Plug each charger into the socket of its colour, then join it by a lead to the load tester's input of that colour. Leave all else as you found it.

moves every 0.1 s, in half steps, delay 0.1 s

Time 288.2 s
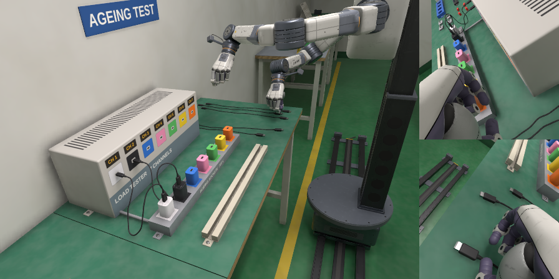C528 R576641570511599494456500410010t518529607i518565608m506543574r490540566l479539559e635594655 L503596551489599505543500590010t517471606i518435607m506457575r490459566l479461560e565540502

R493548499501498498500
R494542501
R497532500e499500494
R500522500e496496502
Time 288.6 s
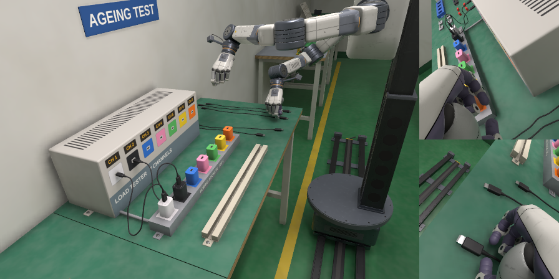C528 R575647570511599495457500410010t518529607i518565608m506543574r490540566l479539559e635595653 L503596551489599505543500590010t517471606i518435607m506457575r490459566l479461560e565540502

R502516501e498496503
hold
hold
hold
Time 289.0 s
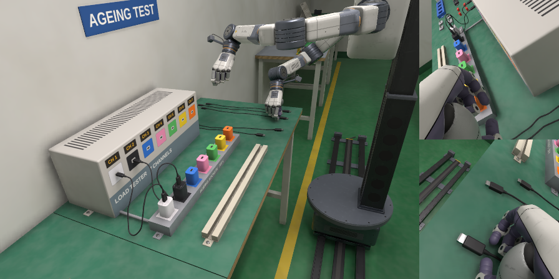C528 R575649570511599496457501410010t518529606i518565608m506543574r490540566l479539559e634594653 L503596551488599505543500590010t517471606i518435607m506457575r490459566l479461560e565540502

Rt499501500
Rt499505500i500495500
hold
Rt500505500i501495500
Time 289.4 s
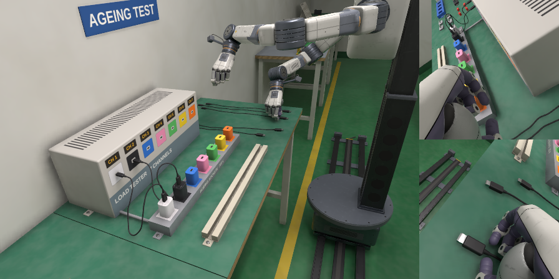C528 R575649570511599496457501410008t518530607i518563608m506543574r490540566l479539559e634594652 L503596551488599505543500590010t517471606i518435607m506457575r490459566l479461560e565540502

Ri501495500
Ri501495500
Rt499498500i500495500
Rt499495501i500495500
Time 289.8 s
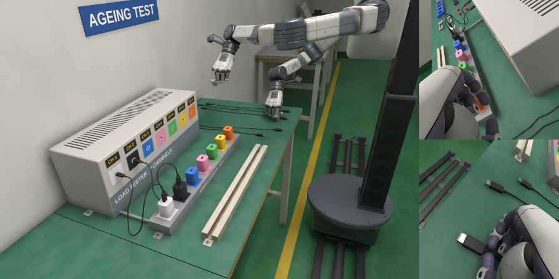C528 R575650569511599496457501410000t518536605i519557608m506543574r490540566l479539559e634594652 L503596550489599505543500590010t517471606i518435607m506457575r490459566l479461560e565540502

Ri500495500
Rt500501500i501496498
R502510507t501511495i502489492m500500498r500500498l500501498
Rt503519490i504483487m500500497r500500497l501500497
